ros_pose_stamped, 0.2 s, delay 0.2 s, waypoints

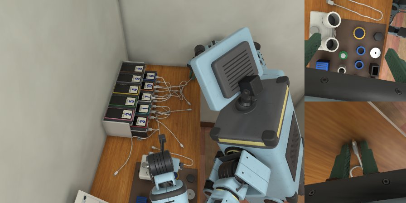R 494 -413 15, 7 20 -98, -95 32 -1, 19. L 335 335 278, 11 -40 -91, -97 -25 0, 110. Base. Camera 181 655 1125, 33 -53 -78, -88 -47 -5
right_pose: {position: {x: 0.4935, y: -0.4130, z: 0.0152}, orientation: {x: -0.580, y: 0.808, z: 0.060, w: 0.089}}
right_gripper: {position: 0.0190}
left_pose: {position: {x: 0.3353, y: 0.3354, z: 0.2784}, orientation: {x: 0.773, y: -0.599, z: 0.167, w: 0.127}}
left_gripper: {position: 0.1096}
base: {forward: 0.0000, left: 0.0000, turn_left: 0.000}

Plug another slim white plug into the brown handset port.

right_pose: {position: {x: 0.4937, y: -0.4127, z: 0.0157}, orientation: {x: -0.582, y: 0.807, z: 0.060, w: 0.082}}
right_gripper: {position: 0.0000}
left_pose: {position: {x: 0.3345, y: 0.3356, z: 0.2775}, orientation: {x: 0.773, y: -0.599, z: 0.166, w: 0.127}}
base: {forward: -0.0001, left: -0.0001, turn_left: 0.000}
